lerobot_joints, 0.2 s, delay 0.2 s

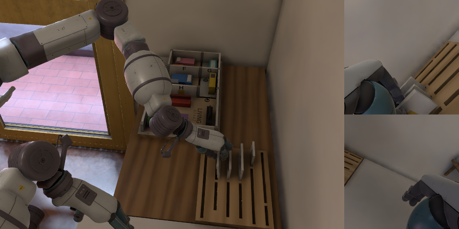R joints 124 43 -76 127 62 -98 81, 651 -74 250, 0 -1 -100, 100 -5 0, 119, tips 21 -14 152, 30 130 154, 6 130 155. L joints 134 58 -120 107 27 -62 79, 841 381 71, 26 31 -91, -95 -11 -31, 3, tips 21 -47 153, 29 -70 154, 6 -70 154. Torso joints 356. Base. Camera 947 -425 1042, -23 68 -70, 95 33 0
{"right_j1.pos": 123.8, "right_j2.pos": 43.4, "right_j3.pos": -76.2, "right_j4.pos": 126.9, "right_j5.pos": 62.1, "right_j6.pos": -97.6, "right_j7.pos": 81.1, "right_grip.pos": 100, "right_thumb_x.pos": 21.3, "right_thumb_y.pos": -13.6, "right_thumb_z.pos": 151.9, "right_index_x.pos": 29.9, "right_index_y.pos": 129.6, "right_index_z.pos": 153.6, "right_middle_x.pos": 5.7, "right_middle_y.pos": 130.3, "right_middle_z.pos": 154.5, "left_j1.pos": 134.0, "left_j2.pos": 57.8, "left_j3.pos": -119.8, "left_j4.pos": 107.1, "left_j5.pos": 27.3, "left_j6.pos": -62.4, "left_j7.pos": 79.5, "left_grip.pos": 2, "left_thumb_x.pos": 20.8, "left_thumb_y.pos": -47.2, "left_thumb_z.pos": 152.8, "left_index_x.pos": 28.9, "left_index_y.pos": -70.1, "left_index_z.pos": 154.0, "left_middle_x.pos": 5.5, "left_middle_y.pos": -70.4, "left_middle_z.pos": 153.9, "t1.pos": 356.3, "forward.pos": 0.0, "left.pos": 0.0, "turn_left.pos": 0.0}

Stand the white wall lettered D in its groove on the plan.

{"right_j1.pos": 123.8, "right_j2.pos": 43.3, "right_j3.pos": -76.3, "right_j4.pos": 126.9, "right_j5.pos": 62.1, "right_j6.pos": -97.7, "right_j7.pos": 81.2, "right_grip.pos": 100, "right_thumb_x.pos": 21.2, "right_thumb_y.pos": -13.5, "right_thumb_z.pos": 151.9, "right_index_x.pos": 30.0, "right_index_y.pos": 129.5, "right_index_z.pos": 153.6, "right_middle_x.pos": 5.7, "right_middle_y.pos": 130.2, "right_middle_z.pos": 154.5, "left_j1.pos": 139.5, "left_j2.pos": 62.5, "left_j3.pos": -119.0, "left_j4.pos": 109.2, "left_j5.pos": 32.9, "left_j6.pos": -62.3, "left_j7.pos": 72.4, "left_grip.pos": 0, "left_thumb_x.pos": 24.0, "left_thumb_y.pos": -69.5, "left_thumb_z.pos": 144.3, "left_index_x.pos": 28.8, "left_index_y.pos": -56.3, "left_index_z.pos": 148.7, "left_middle_x.pos": 6.2, "left_middle_y.pos": -64.3, "left_middle_z.pos": 151.1, "t1.pos": 356.9, "forward.pos": -0.1, "left.pos": 0.1, "turn_left.pos": 0.0}
